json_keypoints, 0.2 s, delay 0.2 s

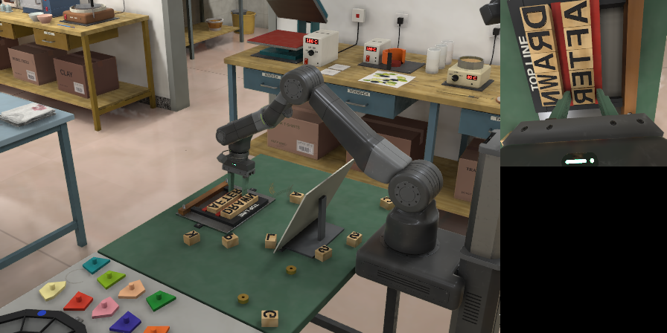R 713 -37 38, 0 11 -99, 100 0 0, 49. Base. Camera -433 1418 1024, 54 -72 -43, -81 -59 -2
{"arm": {"points": [713.4, -50.0, 157.4, 678.9, -37.0, 38.1, 747.8, -37.2, 38.0]}, "base": [0.0, 0.0, 0.000]}

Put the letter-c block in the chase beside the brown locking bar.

{"arm": {"points": [707.5, -53.2, 177.6, 670.8, -40.5, 58.2, 744.7, -41.0, 58.3]}, "base": [-0.1, 0.1, 0.000]}
